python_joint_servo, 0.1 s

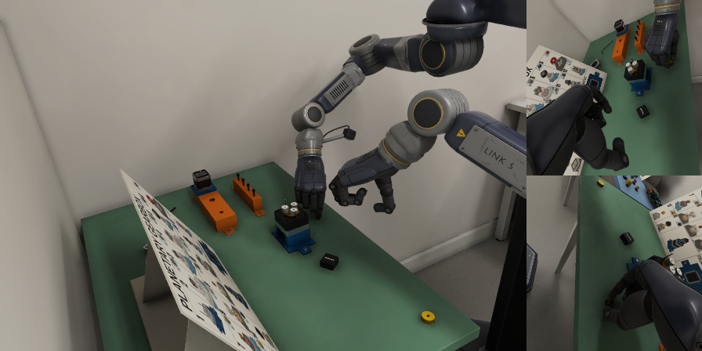R joints 89 77 -113 100 106 -47 -61, 379 -300 16, 0 -1 -100, 50 87 -1, 6, tips 15 31 125, 15 62 126, 6 43 74, -10 40 66, -22 39 60. L joints 20 70 -74 103 59 -75 22, 433 -60 171, 0 0 -100, -57 82 0, 27, tips 16 -18 107, 16 -76 108, 6 -44 74, -10 -40 66, -22 -39 60. Torso joints 558. Base. Camera 846 462 607, -35 -81 -47, -90 44 -9
right.servo_j([1.558, 1.342, -1.967, 1.752, 1.842, -0.826, -1.069])
right.gripper.move(0.006)
right.move_thumb(0.015, 0.031, 0.125)
right.move_index(0.015, 0.062, 0.126)
right.move_middle(0.006, 0.043, 0.074)
right.move_ring(-0.010, 0.040, 0.066)
right.move_little(-0.022, 0.039, 0.060)
left.servo_j([0.342, 1.228, -1.286, 1.803, 1.036, -1.310, 0.388])
left.gripper.move(0.027)
left.move_thumb(0.016, -0.018, 0.107)
left.move_index(0.016, -0.076, 0.108)
left.move_middle(0.006, -0.044, 0.074)
left.move_ring(-0.010, -0.040, 0.066)
left.move_little(-0.022, -0.039, 0.060)
torso.move(0.558)
base.move(0.000, 0.000, 0.000)

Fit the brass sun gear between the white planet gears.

right.gripper.move(0.000)
right.move_thumb(0.015, 0.036, 0.125)
right.move_index(0.016, 0.055, 0.126)
right.move_little(-0.021, 0.039, 0.059)
left.move_little(-0.021, -0.039, 0.060)
